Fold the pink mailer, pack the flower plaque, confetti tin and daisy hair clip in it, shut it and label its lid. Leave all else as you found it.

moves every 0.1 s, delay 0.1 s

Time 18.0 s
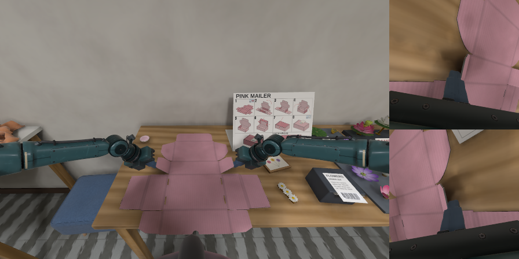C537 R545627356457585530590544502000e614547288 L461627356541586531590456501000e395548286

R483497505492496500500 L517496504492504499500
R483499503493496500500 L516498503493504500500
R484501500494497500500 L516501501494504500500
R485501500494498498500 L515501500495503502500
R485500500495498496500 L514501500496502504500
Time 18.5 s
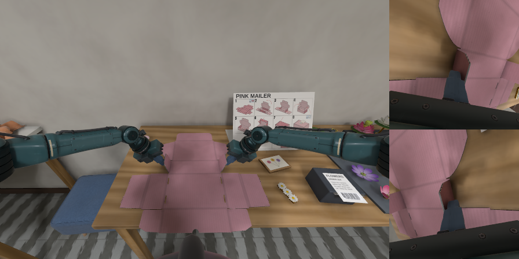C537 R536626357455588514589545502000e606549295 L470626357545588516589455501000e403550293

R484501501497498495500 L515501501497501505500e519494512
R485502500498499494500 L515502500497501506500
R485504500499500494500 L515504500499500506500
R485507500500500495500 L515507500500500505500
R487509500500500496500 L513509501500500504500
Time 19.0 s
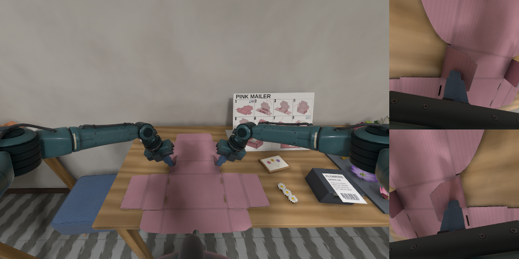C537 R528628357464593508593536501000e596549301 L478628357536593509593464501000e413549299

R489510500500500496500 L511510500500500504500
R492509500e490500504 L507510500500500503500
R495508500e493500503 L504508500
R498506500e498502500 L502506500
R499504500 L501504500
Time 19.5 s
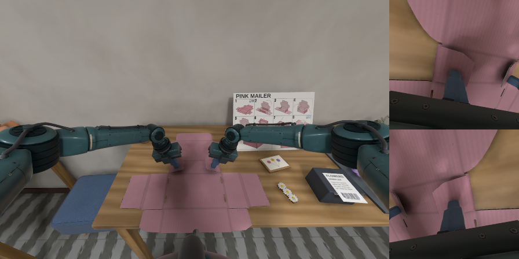C537 R523632357469595508595531501000e589549304 L483632357531595509595469501000e420550301

hold
L500501500
hold
hold
hold
R501496503500499497500 L498495503500499503500
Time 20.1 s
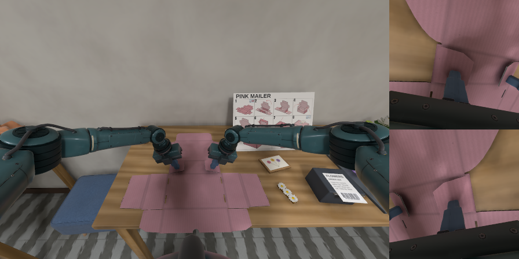C537 R522633357469595508595531501000e589550304 L484633357531595509595469501000e420551302

R503490505500499494500 L495488504500499506500
R506479501500499493500 L490474497499500509500e500475503
R508471493499499493500 L488463484499500510500e491463500
R503472484496499498500 L493466467503500508500
R495478478494499504500 L499478454507499506500
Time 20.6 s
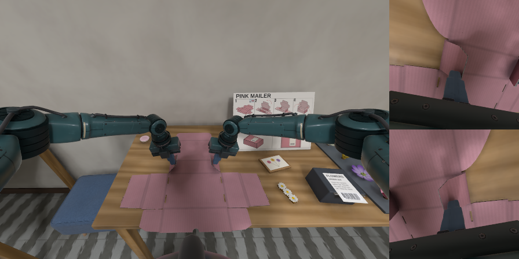C537 R525622355478597506598521503000e588542305 L480620353518598510598482502000e419540302

R485487475492498509500 L505491448509499505500
R478496473491497512500e505506498 L510500445510499505500
R472506477493498511500 L514507445509499505500
R469512483496499508500 L516510446509499505500
R467516487497499507500 L516511447509499504500
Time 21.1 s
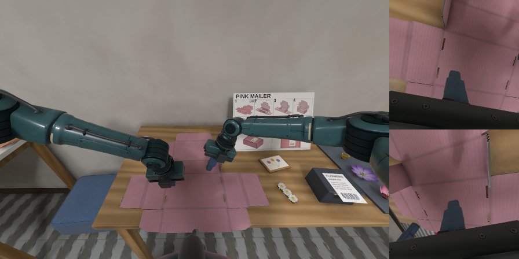C537 R514620342462592492593538502000e592543303 L485619324508596527600492501000e414529300

R469518489497499506500 L515511447509499504500
R477521491498499504500 L516512448510499505500e545520515
R487523495e493508500 L516515450510499504500e555528513
R495522498500500501500e493513500 L516527461510499503500
R499518500e496514498 L515540475510499502500e540558498
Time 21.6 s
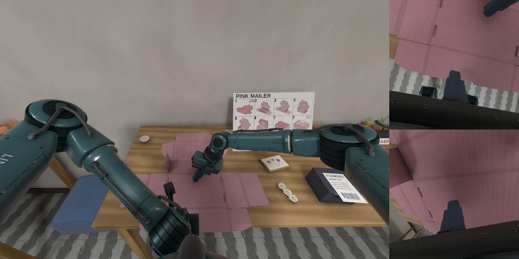C537 R502631337456589488589545502000e584551305 L494626295500590544600499502000e435539306

R500515500e497509498 L511537492507500500500e519551492
R500513500 L506528505504500500500e501532493
R500511500 L502515511e493518495
L500505511500500500500e490508498
L500496509
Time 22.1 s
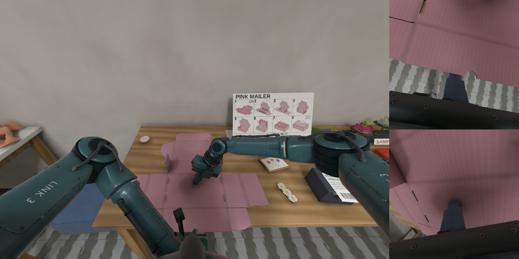C537 R502635338455588489589546502000e583556305 L498642294498585553600500503000e445561305

L500491509
L500486509500500499500
L500483510500500498500
L500481513500500497500
L501480515499500496500
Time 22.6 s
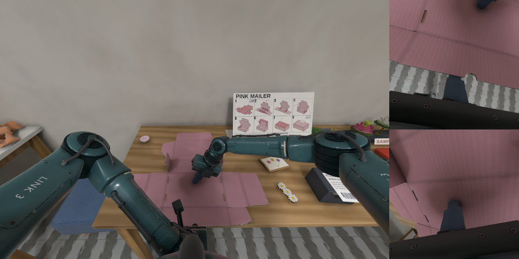C537 R502635339455588489589546502000e583556305 L498635297500585552600498502000e441558305

L501479518499500494500e481478502
L501480521498500493500
L500481522498500493500
L498484523498500493500
L498488525498500492500
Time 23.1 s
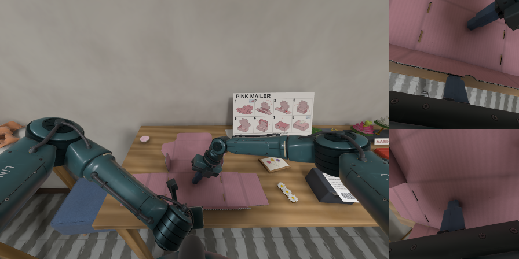C537 R502635339454588489589546502000e583556305 L499625306511586549599487502000e430548305

L499491527498500491500e475489493
L499496527499500494500e483491495
L499501526e492494498
L500504523
L500506519
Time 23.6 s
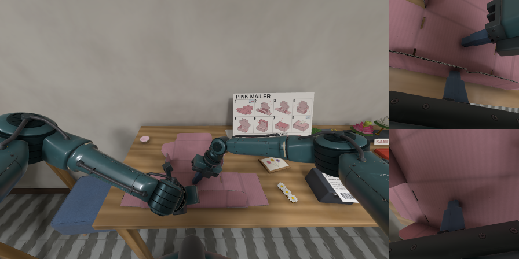C537 R502635339455588490589546502000e583556305 L498623318519586547597478502000e420544303

L500505515
L500503510
L500499504500500500500
L500496498499500500500
L500494492496501499500
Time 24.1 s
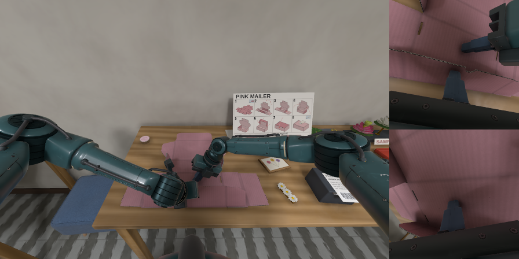C537 R502635339455588490589546502000e583556305 L498625322519586547598478502000e420545303

L500493486494501499500
L500495481493501500500e498492500
L500498480492502500500e501493500
L501499487494502500500
L500500496
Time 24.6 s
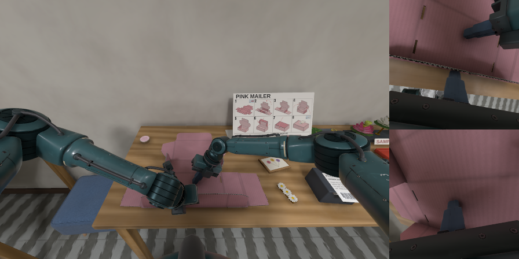C537 R502635339454588489589546502000e583556305 L498622313520591536597478502000e419541302

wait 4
L500501502
hold
hold
hold
R500503496 L495489498499487497500
R502494497499501499534 L488478495498474493534
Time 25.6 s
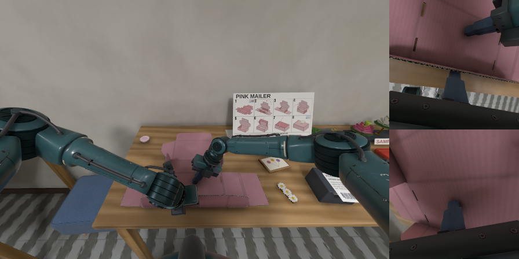C537 R502635339455588489589546502000e583556305 L498622312520592535597478502000e419541302

R509482500497512496500 L482477493497468492500e482498493
R518470504496524493500 L478482493497466492500
R526467502495530492500e518459498 L472491495497466492500
R531470497494532491500 L467500496496466491500
R535475490494534490500 L465503496497465491500
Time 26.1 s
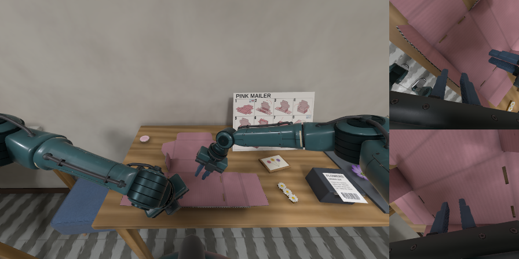C537 R509624338461592497589537473026e590543304 L487612309512591539575466556030e409542297

R538481483494534490500 L465503496497465492500e470522476
R540483480495534490500 L466503496497466491500e468532468
R540484479495534490500 L467505497497467491500e470538463
R537487477495534491500e521484484 L471513501497471493500e479544462
R534491474497532492500e523496483 L477521506498478495500e488544464
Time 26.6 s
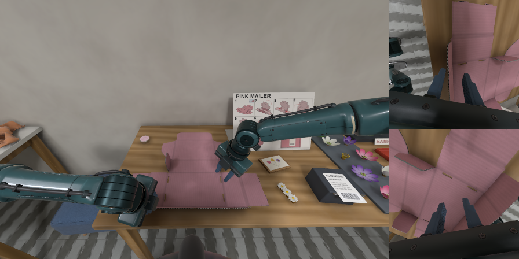C537 R530612330481598508558518420034e602525297 L468614307503592538518462591034e391556281

R526498471503526495500e524507483 L487523507499488498500e496534475
R516504469509521498500e524518484 L496520507e502523487
R511507469511518499500e524535484 L500518507e504517492
R507509476509513500500e522554483 L501512504e502511495
R505510487507508500500e515562482
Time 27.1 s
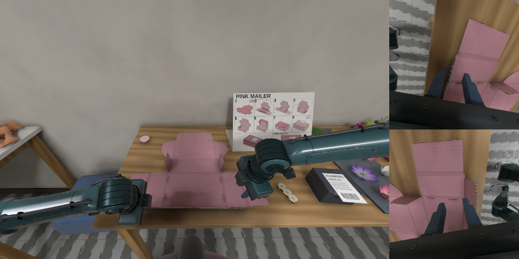C537 R543612314494597523517523404034e615532287 L461625310499593536497464593034e389573269

R505511493505506499500e509557482
R504512493504506499500e506551481
R503512492504506500500e502545480
R503512492504506500500e500539480
R503517498e498533482
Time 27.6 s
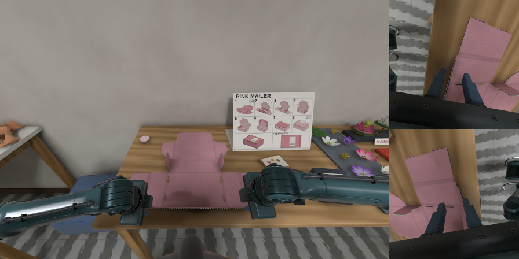C537 R545617309498594533503534406034e621561277 L461626310499593536497464593034e390574269

R501524505501501500466e496527486 L499501500500500500466
R500519506e496518491
R499508502
hold
hold
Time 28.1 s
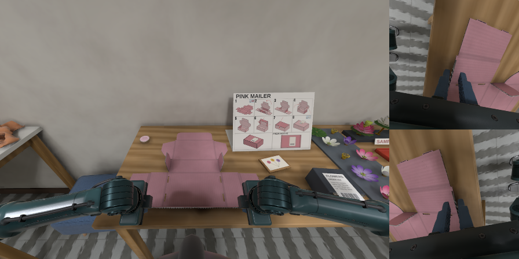C537 R546625310499593536500536407012e619574270 L461626310499593536497464593014e389574269

hold
hold
R500500502500495498500 L501499503499505502500
R500498506500487495500 L501498506499512504500
R499497510500480492500 L502497510500520507500
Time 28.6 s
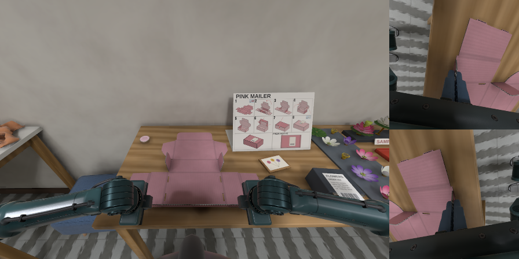C537 R546625310499593536503536407002e619573271 L461626311499593536500464593002e389574269

R497496512500474490500 L503495513500526510500
R494495514500468488500 L506494514499531512500
R491495516500464486500e492489519 L509494515499536513500e508487518
R488495515500462486500e489489521 L512495515500538514500e511487520
R486496513501462486500e487491520 L514495514500538514500e513489520
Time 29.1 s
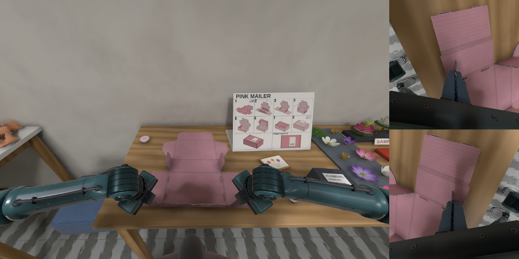C537 R544623317499594535556530423002e617569277 L463624318500593536554470579002e392569276

R483497511501462486500e486492520 L516495512500538515500e515490521
R482497509500462486500e484492520 L518496509500538515500e516489521
R481498506500462486500e483492519 L519498506500537514500e517490519
R479499503501462486500e482491519 L520499504500537514500e518490518
R479500500501462486500 L520500501500538515500e519490518
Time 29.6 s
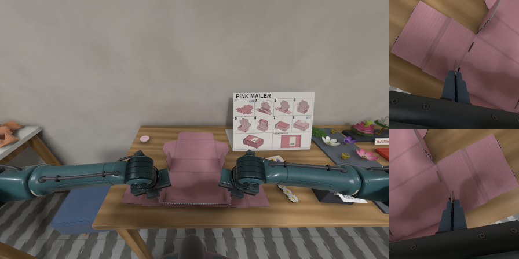C537 R535620322499594535598507483002e609563288 L472621323500593536598492520002e399563286

R479501498500462486500 L521501498499538515500e521490518
R480503495500462486500 L520503495499537515500e520491516
R481503492501463486500 L518504492499537515500e519492514
R483504490501464487500 L516504490500536514500e518490513
R485504489500465488500 L514505488499534514500
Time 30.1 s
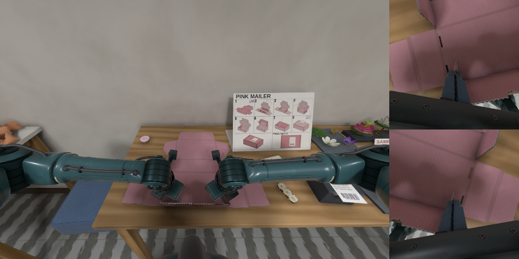C537 R525621320500593536582480553002e599558297 L482622322500593537584520450002e408557295

R488504489500468489500 L512505488499531513500
R489504488500471490500 L509505488499528512500
R491504489501476491500 L507505489500524510500
R493503491500481493500 L505504491500519509500
R495502493500485495500 L505503493500514507500
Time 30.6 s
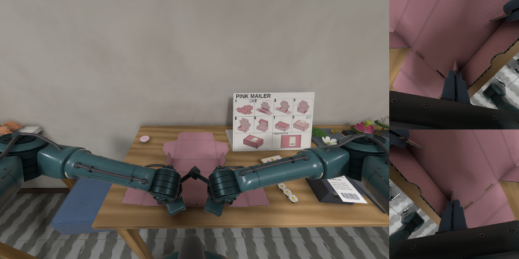C537 R520623314500593536534466588002e593555301 L487624316500593536537534414002e415553299

R495502493499488496500 L504503494499511505500
R496501497499496499500 L504502498499504502500
R497500502499505503500e499498501 L503500502499495497500
R500498508499517508500 L500498507500483493500
R503495513500528512500 L497496513500472489500e492506495
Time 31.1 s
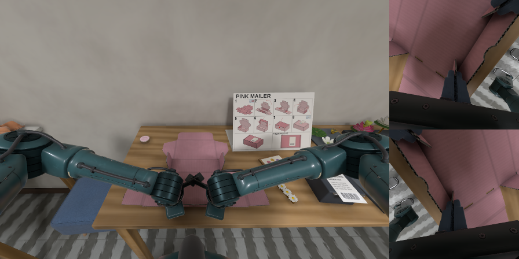C537 R519624313500593536526465590002e592554302 L488625315499593536529535411002e416553300

R508494515500538514500 L492495515500462486500e488507493
R513494515500543515500 L487495514501457484500e484510490
R514496512500542517500 L486496511501459484500
R516497510500542517500 L484497510501459484500
R516499507500538515500 L483498507501462486500
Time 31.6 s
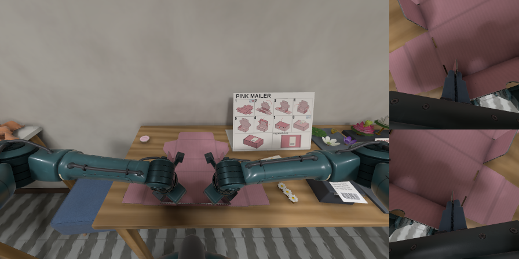C537 R525621321500593536582479554002e599558297 L483622322499593536584520449002e409557295

R515500503500534513518 L484499504501467488518
R511501501500526510500 L488500502501474491500
R509501501500518507500e508502493 L491500501501482494500e493502494
R505500500500510504500 L495500501500490497500
R502500500500504502500
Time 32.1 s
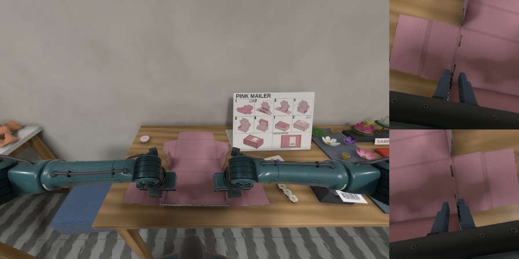C537 R532620323500593536600500502020e606563291 L475621324500593536600500502020e402562289

L500500500
hold
hold
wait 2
L500500499
hold
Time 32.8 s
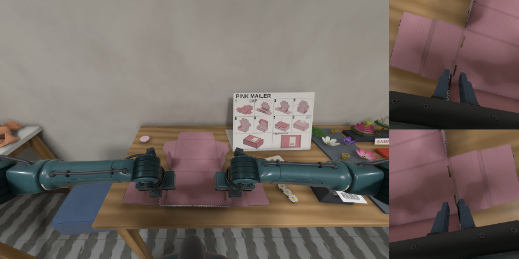C537 R532620323499593536600501499020e607563290 L475621324499593536600499505020e402561289

hold
R500499500 L500499500
R500495499 L499495498
R502479493 L497480493
R508467489499500500480 L492468490499501500480
R528479498493496499500 L475479500493505501500
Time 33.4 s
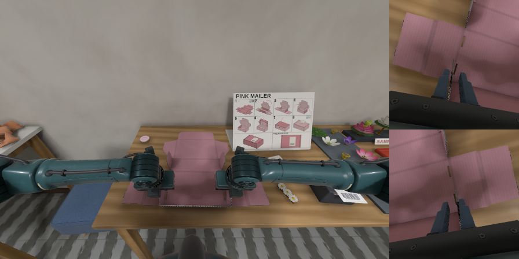C537 R533616321499593536600501499020e608561290 L474617322499593536600499505020e401560288

R547499511486492498500 L457498513487510501500
R555510519484491498500 L448510521484511501500
R556513519485491499500 L447514523484511502500
R555516518485491498500e513492486 L448516522485511502500e492492493
R553521517485491498500e505496495 L450520521485510501500e498497498
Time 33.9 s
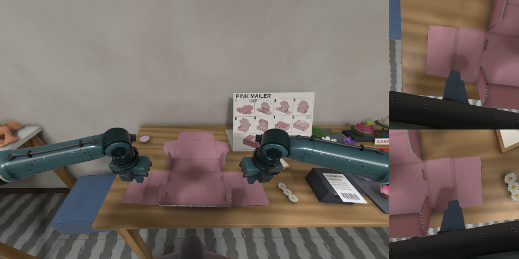C537 R556614327498599514599500512000e621554279 L452615329501599514599501489000e389553279

R544531514489497499500e500503499 L458531516489504501500
R534540509493502499500e498511499 L469540510493499501500
R520536504496503499500 L482536505496497501500
R508528501 L494527503
R501519501 L499518501
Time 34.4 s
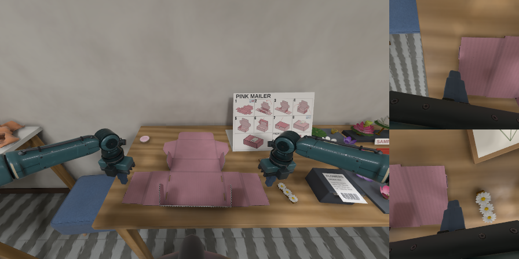C537 R577631333500600495599501516000e621556278 L431632336500600495599499483000e390557279

R500511500 L500511500
R500505500 L500505500
hold
hold
R497502500 L502503499
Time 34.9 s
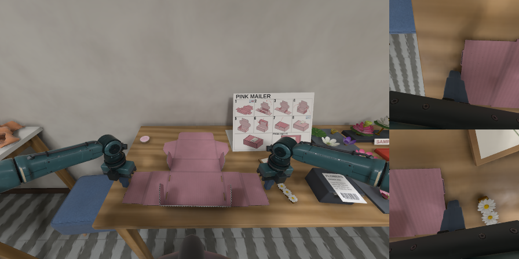C537 R577636334500600496599501515000e620559279 L431637337500600495599499484000e391559280

R493502501499501500500 L503502499
R491502501 L506502499
R490502500 L507501499
R493499500 L507499499
R495497500501499501500 L505496500501501499500
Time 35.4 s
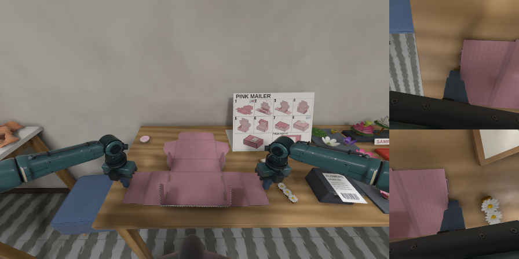C537 R576636334501600495599500514000e619559279 L432637336499600495599500484000e391559280

R495493500507499501500 L505493500506501499500
R495491500514499501500 L504492500513500499500
R495491500520499501500 L505491500521500498500
R494490500524501502500 L506490500525500497500
R493488499522507508500 L507488499521494492500
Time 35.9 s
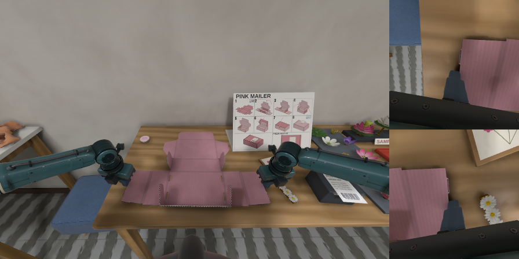C537 R575633334501598518599496514000e624557274 L432633336499598519599504485000e386558274

R491487499516511515500 L508488498515488484500
R490488499508511524500 L510488499507488475500
R489487499501509530500 L512487499500491469500
R487483501499503529500 L514483500498498471500
R485479502498497524500 L516479501497503477500e495493492
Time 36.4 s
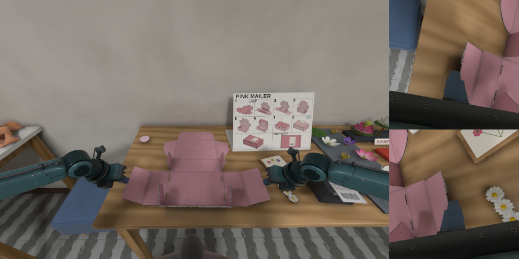C537 R572626334472589536595531497000e633554259 L435627336529589536595468502000e377555259

R481477503497496516500 L519477501496504485500e500494503
R477476504496496509500 L522476502495504492500
R474476502494496502500e495497516 L525476501494504498500
R473477501494497498500e492495522 L527477500494504502500
R473480501494497495500e489499525 L526480499495503506500
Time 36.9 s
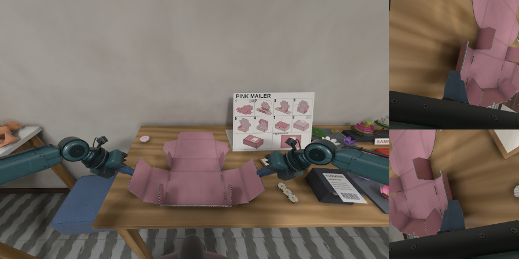C537 R562613334454585527588548499000e633551260 L446614336546585526588452499000e377553261

R476484500495497493500e488500525 L523484499496502508500
R483488500497498493500 L516489499497502507500
R489493500498499494500 L510494500498501505500
R494497500 L505497500499500503500
hold
